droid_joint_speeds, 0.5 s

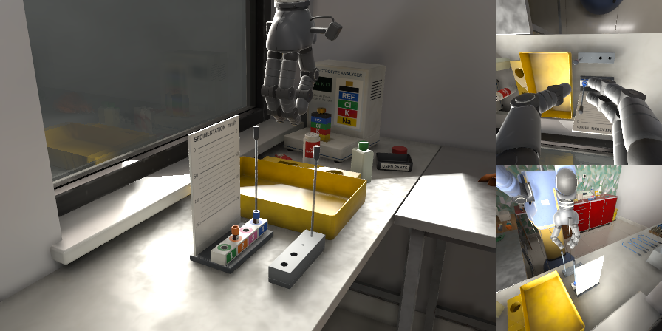R joints 132 20 -126 104 -69 32 78, 742 -105 295, 0 -11 -99, 3 99 -11, 28, tips 0 -26 177, 15 25 178, -15 24 178. Torso joints 617. Camera 357 650 500, 51 -79 -35, -84 -54 -1

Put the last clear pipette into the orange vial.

[-0.04, 0.23, 0.05, 0.29, 0.14, -0.16, 0.15, 0.82, 0.000, 0.000, 0.000, 0.000, 0.000, 0.000, 0.000, 0.000, 0.000, 0.000]
